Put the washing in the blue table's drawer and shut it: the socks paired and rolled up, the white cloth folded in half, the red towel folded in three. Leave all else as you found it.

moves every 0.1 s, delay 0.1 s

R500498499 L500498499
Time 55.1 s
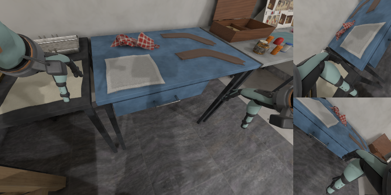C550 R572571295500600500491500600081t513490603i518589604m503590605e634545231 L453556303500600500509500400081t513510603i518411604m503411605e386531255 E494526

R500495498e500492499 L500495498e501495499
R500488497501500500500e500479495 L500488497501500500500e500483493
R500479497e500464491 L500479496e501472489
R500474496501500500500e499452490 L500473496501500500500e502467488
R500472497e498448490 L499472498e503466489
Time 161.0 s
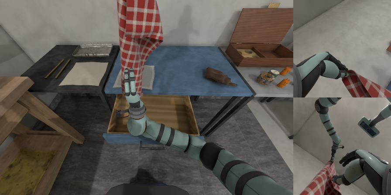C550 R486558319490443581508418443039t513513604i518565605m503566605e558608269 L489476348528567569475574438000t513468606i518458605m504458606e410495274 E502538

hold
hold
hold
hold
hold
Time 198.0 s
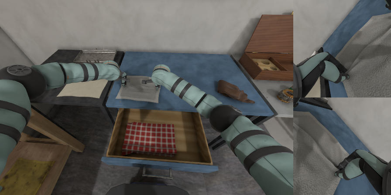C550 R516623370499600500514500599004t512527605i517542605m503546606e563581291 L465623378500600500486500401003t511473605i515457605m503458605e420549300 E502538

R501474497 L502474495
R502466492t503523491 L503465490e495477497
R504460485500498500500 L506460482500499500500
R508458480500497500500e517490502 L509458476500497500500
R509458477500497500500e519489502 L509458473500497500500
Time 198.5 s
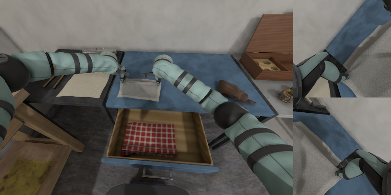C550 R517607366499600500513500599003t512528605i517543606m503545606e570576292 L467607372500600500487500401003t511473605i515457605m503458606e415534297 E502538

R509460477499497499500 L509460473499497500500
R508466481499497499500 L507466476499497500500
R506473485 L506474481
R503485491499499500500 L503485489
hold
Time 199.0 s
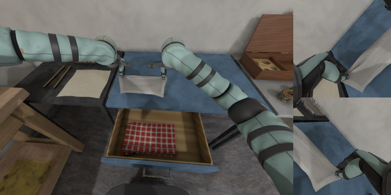C550 R521589357500600501508499600003t512528605i517543606m503545606e576572292 L470589361501600501492501400003t511473605i515457605m503458606e412523293 E502538

hold
R500498499
hold
R501498498
hold
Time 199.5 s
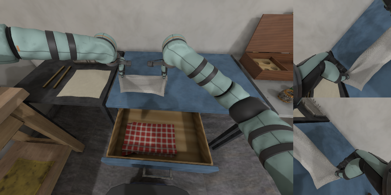C550 R521588356500600500508500600003t512528605i517543606m503545606e576572292 L470589360500600500492500400003t511473605i515457605m503458606e411523292 E502538

hold
hold
R500499499
hold
hold
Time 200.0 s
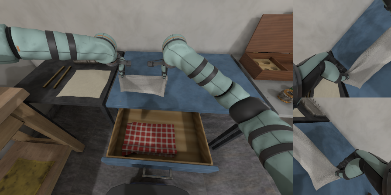C550 R521588356500600500508500600003t512528605i517543606m503545606e576572292 L470589360500600500492500400003t511473605i515457605m503458606e411523292 E502538

hold
hold
hold
hold
hold
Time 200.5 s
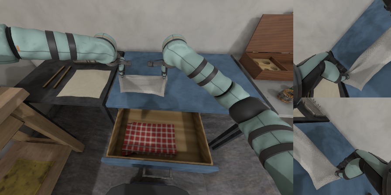C550 R521588356500600500508500600003t512528605i517543606m503545606e576572292 L470589360500600500492500400003t511473605i515457605m503458606e411523292 E502538

hold
hold
hold
hold
hold
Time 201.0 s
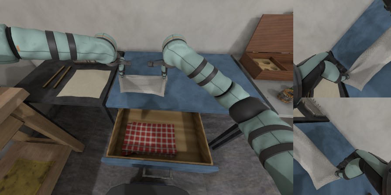C550 R521589356500600500508500600003t512528605i517543606m503545606e576572292 L470589360500600500492500400003t511473605i515457605m503458606e411523292 E502538

hold
hold
hold
R503500486 L503500486
R507502473 L507502473
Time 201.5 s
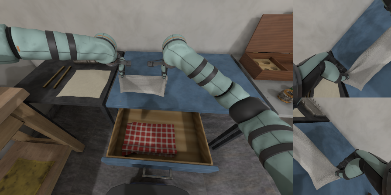C550 R521589355500600500508500600003t512528605i517543606m503545606e577573291 L471589359500600500492500400003t511473605i515457605m503458606e411522291 E502538

R510503462e509507495 L510503462e498492496
R512505454e524511487 L512505454
R513506451 L511505452
R512508452 L511507453
R509517458 L510517459
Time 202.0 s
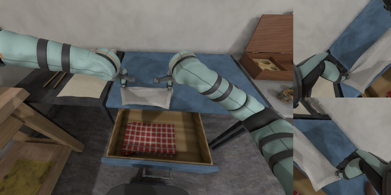C550 R526592336500600501508499600003t512528605i517543606m503545606e588577286 L475592340501600501492501400003t511473605i515457605m503458606e409519289 E502538

R507528466 L508529467
R504539479 L504538479
R501545489 L501544489
R500547492 L500547492e510532513
R499546491 L499546491
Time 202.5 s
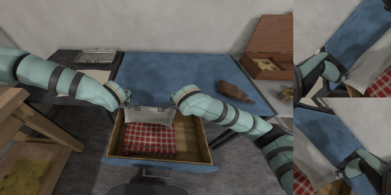C550 R529612320500600500508500600003t512528605i517543606m503545606e596591274 L479612324500600500492500400003t511473605i515457605m503458606e413531296 E502538

R499541486503500500500 L498541486503499500500
R498536480505500500500 L498537481505500500500
R498532476506500500500 L498533476505500500500
R498529474506500500500 L498530473506500500500m501508496e506534503
R498525473505500500500 L499524473506500499500e503535499
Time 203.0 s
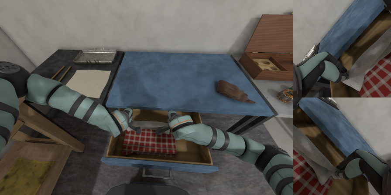C550 R528632313500600506508494599003t512529605i517543606m503545606e597600263 L478632316500600505492505400003t511473605i515457605m503457606e416547298 E502538

R498521473504500500500 L498521473505500499500t504478492e494542493
R498518472504500499500 L498518472504500499500e488547487
R498517473504500499500 L497517472504500500500e486548483
R498513477504500500500 L497513477504500500500e488540482
R499509482503500500500 L499510482503500500500e491531484
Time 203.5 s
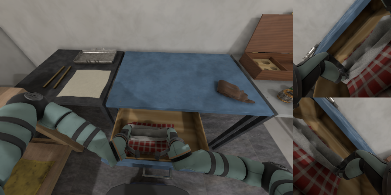C550 R527645297501599516508484598003t512529605i517543606m503545606e599608251 L477645301501599515492515401003t511473605i515457606m504457606e411574292 E502538

R500504490 L500505490e495517491
R500501496 L500501496e498504497
hold
hold
hold
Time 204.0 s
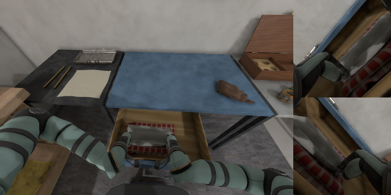C550 R527648294501598517508483598003t512529605i517543606m503545606e598609249 L477648298501599517492517402003t511472605i515457606m504457606e410579289 E502538

hold
R500499501 L500499500
hold
L500499500
hold
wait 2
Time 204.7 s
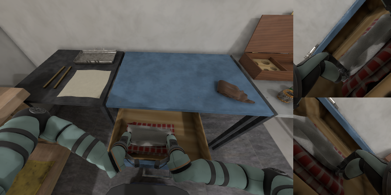C550 R527648294501599517508483598003t512529605i517543606m503545606e598609249 L477648298501599517492517402003t511472605i515457606m504457606e410579289 E502538

Lm500508496
Rt502514495i500492497m501499498 Lt503486495i502507497m499501498
Rt501499499i501509501m500510499 Lt502501499i502493500m499489500
Rt501488500i500518500m500516500 Lt502511500i502481501m500482500
Rt500485500i499519499m500514499 Lt501514500i502482500m500485499
Rt500486500i499515498m500511500 Li501484499m500487499
Rt500493500i500507499 Lt500506500i501494499m500494499
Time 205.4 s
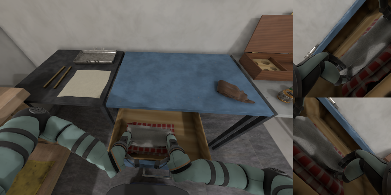C550 R527648294501599517508483598028t513519605i518560606m503560605e598609249 L477648298501599517492517402029t513482605i517440606m503441606e410579289 E502538

Rt500498500i500502500
hold
Ri500499500 Lt500499500
R500498499 L500498499
R500494498 L500494497
R500489496 L499489496e494502496
R499487495 L499487496e492504494
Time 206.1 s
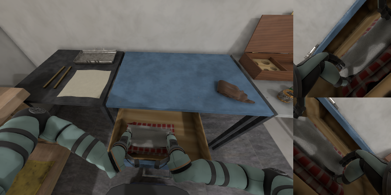C550 R527647293501599517508483598036t513515605i518563605m503564605e598609249 L477647297501599517492517402035t513484604i518437605m503436605e408579288 E502538

R499488496 L499488496e494503495
R500493497 L500493497
hold
hold
hold
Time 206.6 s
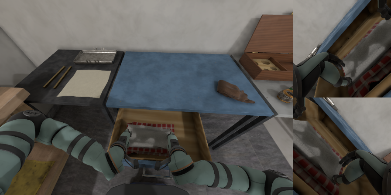C550 R527643292501599517508483598036t513515605i518563605m503564605e598610248 L476643296501599517492517402035t513484604i518437605m503436605e407580287 E502538

R500488506t500499500i500502500m500501500 L500487506
R500476513t500497500i500503500m500503500 L501475513
R501467518t500496500i500504500m500504500e495496514 L501467518e497473510
R503461522t500498500i500502500m500502500e495493519 L501462522e496466511
R508462524501499499500t500495500i500505500m500504500 L499463523e493466507
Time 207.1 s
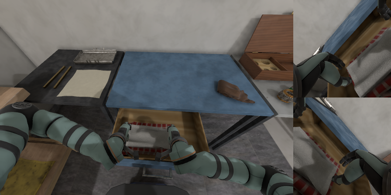C550 R527632299501599517508483598041t513513605i518566605m503567605e597609251 L477632303501599517492517402035t513484604i518437605m503436605e405573289 E502538

R514466524501497498500t500498500i500502500m500502500 L496467521e491468503
R525473524502493495500t500494500i500505500m500505500 L495475516501501500500
R535479524502490493500t500498500i500502500m500502500 L494482511501502500500
R540483523502489493500t500495500i500505500m500505500 L493486509500502500500
R541484523502489493500t500498500i500502500m500502500 L492488509
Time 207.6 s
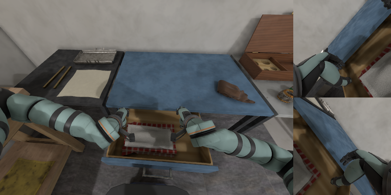C550 R543616314508598520492481598051t512508605i518571605m503571605e612590258 L474617313502599517490517402035t513484604i518437605m503436605e399556290 E502538

R541485523503489492500t500494500i500505500m500505500 L491488509500501500500
R541485523503489492500t500497500i500502500m500502500 L490489509500502500500
R541485522502489493500t500494500i500505500m500505500 L490489509501502500500
R541485522502489493500t500497500i500503500m500503500 L490488509501502500500
R540485523502488493500t500495500i500505500m500505500 L490488509500502500500
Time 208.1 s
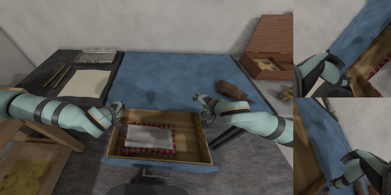C550 R564609326516595526471480593062t512502605i518576605m503576605e625571252 L469612318502598518487518402035t513484604i518437605m503436605e394551287 E502538

R540485523502488493500 L490488509
R541486523502489493500t500496500i500505500m500505500 L490488510500501500500
R540488523502489492500i500503500 L490489509500502500500
R537493522503488492500t500496500i500504500m500504500 L493492506
R534497520503487491500m500503500 L497496502
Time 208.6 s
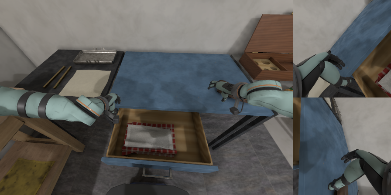C550 R589603341523591534446483582074t512496605i518583605m503583605e631554246 L464607324503599517484517403035t513484604i518437605m503436605e388544281 E502538

R532501520503486490500t501496500i500503500m500504500 L498498500
R532504521503485490500i500503500
R532505521503486490500t500497499i500503499m501504500
R531505520503486490500
R526503516503488492500t500497499i500503499m500503500
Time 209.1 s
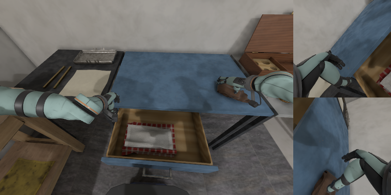C550 R608605353528585546423491564081t513492604i518585605m504588606e629554250 L463606324502599517484517403035t513484604i518437605m503436605e388544281 E502538

R519502512502491494500
R510501506501495496500
R502499501501498498500
hold
hold
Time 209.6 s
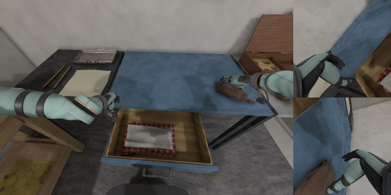C550 R613606357528582550418494556081t513490603i518589604m503589606e628558252 L463606324502599517484517403035t513484604i518437605m503436605e388544281 E502538

hold
hold
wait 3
R503506503
R507515508
R511523512
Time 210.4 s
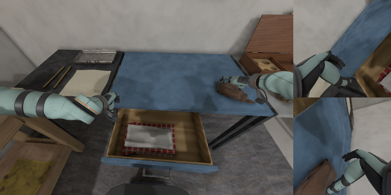C550 R615609358529582550418494556081t513490603i518589604m503589606e627559253 L463606324503599517484517403035t513484604i518437605m503436605e388544281 E502538

R512526514
R509521512
R505515508
R504510506
R503507504
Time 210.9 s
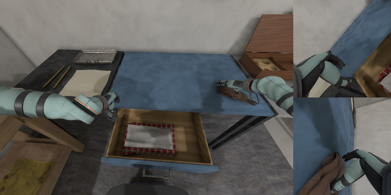C550 R620621365528582550418494556081t513489603i518589604m503589606e620571261 L463606324502599517484517403035t513484604i518437605m503436605e388544281 E502538

R501504502
R500501500
hold
Rt502509503i500497501m500497500
Rt502511502i500495501m500495500
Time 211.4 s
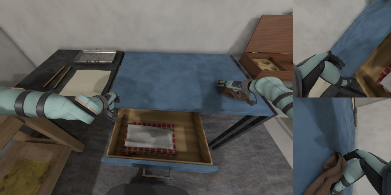C550 R621622366529582550418495557081t510489603i518589604m503589605e619572262 L463606324503599517484517403035t513484604i518437605m503436605e388544281 E502538

hold
Ri500494500m500496500
Rt503506501i500495500m500496500
Rt503507501i500495500m500495500
Ri500495500
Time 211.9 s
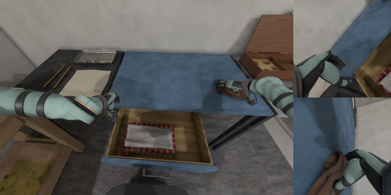C550 R621622366529582550418495557073t509497604i518581605m503583605e619572262 L463606324503599517484517403035t513484604i518437605m503436605e388544281 E502538

Ri500495500m500495500
Rt504506501i500495500m500495500
Ri500494500m500495500
Rt504505500i500494500m500495500
Rt504505500i500494500m500495500
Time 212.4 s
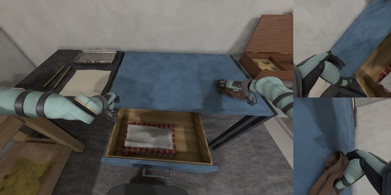C550 R621622366529582550418495557062t509500604i518573605m503576605e619572262 L463606324503599517484517403035t513484604i518437605m503436605e388544281 E502538

Ri500495500m500495500
Rt503506501i500495500m500495500
Rt503507501i500495500m500495500
Ri500495500m500495500
Ri500495500m500495500
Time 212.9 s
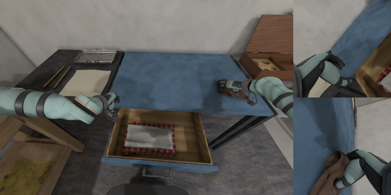C550 R621622366529582550418495557051t509504604i518567605m503569605e619572262 L463606324503599517484517403035t513484604i518437605m503436605e388544281 E502538

Ri500495500m500495500
Ri500495500m500495500
Rt504504500i500495500m500495500
Rt504500500i500495500m500494500
Ri500495500m500494500
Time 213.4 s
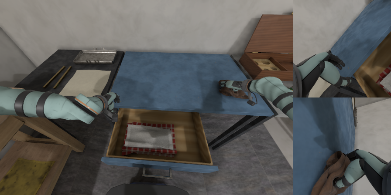C550 R621622366529582550418495557042t509505604i518560605m503561606e619572262 L463606324503599517484517403035t513484604i518437605m503436605e388544281 E502538

Ri500494500m500494500
Ri500494500m500494500
Ri500494500m500494500
Ri500493500m500494500
Ri500493499m500494499
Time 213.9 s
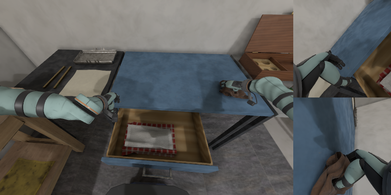C550 R621622366529582550418495556037t509504604i518553606m503552606e619572262 L463606324503599517484517403035t513484604i518437605m503436605e388544281 E502538

Ri500493499m500494499
Ri500493499m500494499
Rm500495500
Ri500494500m500495500
Ri500494500m500495500
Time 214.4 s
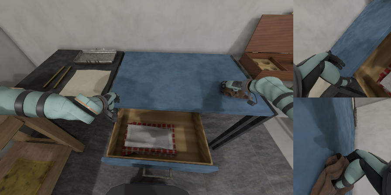C550 R621622366529582550418495556031t509503604i518546606m503546606e619572262 L463606324503599517484517403035t513484604i518437605m503436605e388544281 E502538

Ri500493499m500494500
Ri500493497m500494499
Rt503509500i499495498m500498498
Rt503514500i499494498m501498498
Rt504519499i498491496m501497497
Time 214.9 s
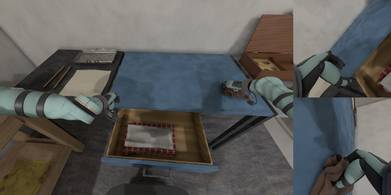C550 R621622366529582550418495556024t510504604i518541605m503541605e619572262 L463606324503599517484517403035t513484604i518437605m503436605e388544281 E502538

Rt504520499i499490496m501495498
Ri499490496m500493498
Rt504518498i499491496
Rt504519498m500493498
Rt504520498
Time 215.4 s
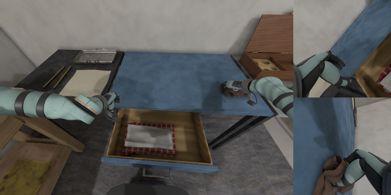C550 R621622366529582550418495557017t509508604i520536604m503538606e619572262 L463606324503599517484517403035t513484604i518437605m503436605e388544281 E502538

hold
Rt505521497
R499498498
R496491494e505491496
R493483489
R491474484t504521497
R488469481499500499500
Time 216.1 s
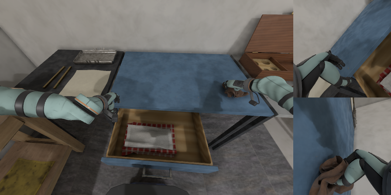C550 R619618363529582550418495557016t510509604i520537604m503539606e622568259 L463607324502599517484517403035t513484604i518437605m503436605e388544281 E502538

R485466478497500496500
R483464475495500494500
R481463474494500492500
R480463474493500491500
R483468477494500492500
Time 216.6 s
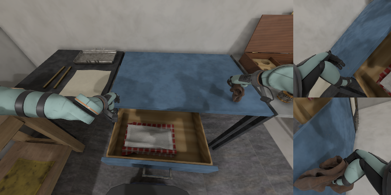C550 R609598349539581543418510557016t511509604i520537604m503538606e629547249 L463607324502599517484517403035t513484604i518437605m503436605e388544281 E502538

R488476483495500494500
R494486491497500496500
hold
hold
R499498499
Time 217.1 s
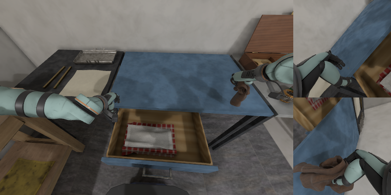C550 R606592345544581539419517556016t511509604i520537604m503538606e630542247 L463607324502599517484517403035t513484604i518437605m503436605e388544281 E502538

hold
hold
hold
hold
hold
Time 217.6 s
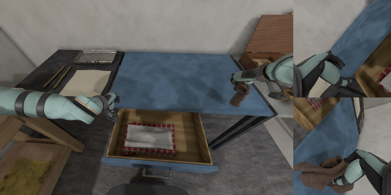C550 R606592345544581539419517556016t511509604i520537604m503538606e630542247 L463607324502599517484517403035t513484604i518437605m503436605e388544281 E502538

hold
hold
hold
hold
hold
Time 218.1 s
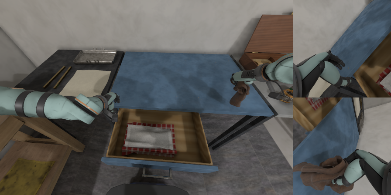C550 R606592345544581539419517556016t511509604i520537604m503538606e630542247 L463607324502599517484517403035t513484604i518437605m503436605e388544281 E502538

hold
hold
hold
hold
hold
hold
